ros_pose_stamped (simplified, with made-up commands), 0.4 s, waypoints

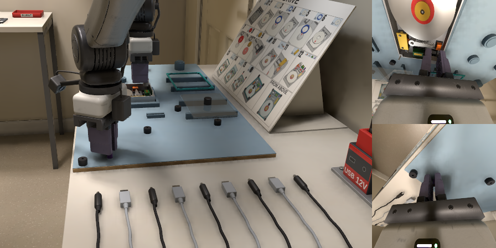R -3 -243 33, 0 0 -100, 29 96 0, 9. L 19 90 59, 0 0 -100, -22 97 0, 15. Base. Camera 144 -859 347, 0 92 -40, 100 2 3
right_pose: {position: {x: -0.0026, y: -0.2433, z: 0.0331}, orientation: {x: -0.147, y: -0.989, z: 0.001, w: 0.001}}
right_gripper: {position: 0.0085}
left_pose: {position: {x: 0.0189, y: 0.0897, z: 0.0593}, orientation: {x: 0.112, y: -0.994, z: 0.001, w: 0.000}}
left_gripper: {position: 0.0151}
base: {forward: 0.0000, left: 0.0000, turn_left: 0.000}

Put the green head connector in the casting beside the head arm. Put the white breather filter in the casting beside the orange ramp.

right_pose: {position: {x: -0.0026, y: -0.2431, z: 0.0331}, orientation: {x: -0.139, y: -0.990, z: 0.001, w: 0.001}}
right_gripper: {position: 0.0000}
left_pose: {position: {x: 0.0189, y: 0.0897, z: 0.0553}, orientation: {x: 0.112, y: -0.994, z: 0.001, w: 0.000}}
left_gripper: {position: 0.0114}
base: {forward: 0.0001, left: -0.0001, turn_left: 0.000}
